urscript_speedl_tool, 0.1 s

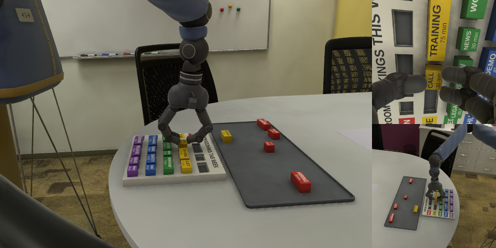R -18 314 849, -14 99 7, -99 -14 -8, 16, tips 0 -21 159, 15 18 160, -15 18 161. Base. Camera 359, -1 29 96, 100 3 0

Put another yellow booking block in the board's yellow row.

speedl(in_tool([0.003, 0.000, 0.016, 0.13, 0.12, 0.00]), a=5)
rq_move(252)
set_thumb([0.000, 0.000, 0.000])
set_index([0.000, 0.000, 0.000])
set_middle([0.000, 0.000, 0.000])
set_base([0.000, 0.000, 0.00])
